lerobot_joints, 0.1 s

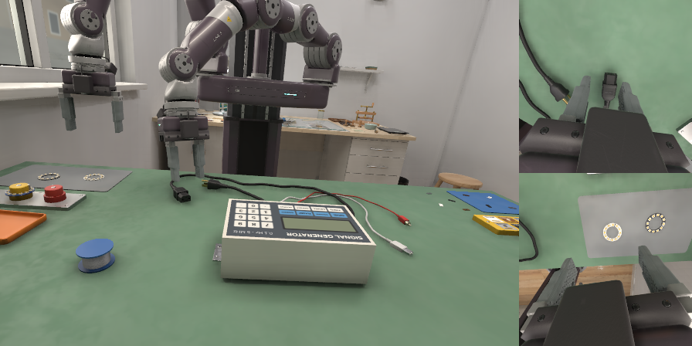R joints 46 19 36 99 0 25 -46, 302 -445 135, 0 0 -100, 0 -100 0, 94. L joints -53 71 5 56 -16 47 88, 425 -220 63, 18 9 -98, 41 -91 -1, 44. Torso joints 737. Camera 1002 -168 266, -93 17 -32, 16 98 8
{"right_j1.pos": 46.5, "right_j2.pos": 19.4, "right_j3.pos": 36.5, "right_j4.pos": 99.0, "right_j5.pos": -0.2, "right_j6.pos": 25.1, "right_j7.pos": -46.3, "right_grip.pos": 100, "left_j1.pos": -52.8, "left_j2.pos": 70.9, "left_j3.pos": 4.9, "left_j4.pos": 56.2, "left_j5.pos": -15.6, "left_j6.pos": 47.1, "left_j7.pos": 87.8, "left_grip.pos": 47, "t1.pos": 737.3}

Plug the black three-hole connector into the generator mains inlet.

{"right_j1.pos": 46.4, "right_j2.pos": 19.4, "right_j3.pos": 36.5, "right_j4.pos": 99.0, "right_j5.pos": -0.2, "right_j6.pos": 25.1, "right_j7.pos": -46.3, "right_grip.pos": 100, "left_j1.pos": -55.1, "left_j2.pos": 74.1, "left_j3.pos": 3.8, "left_j4.pos": 52.4, "left_j5.pos": -15.7, "left_j6.pos": 49.5, "left_j7.pos": 93.3, "left_grip.pos": 47, "t1.pos": 737.3}
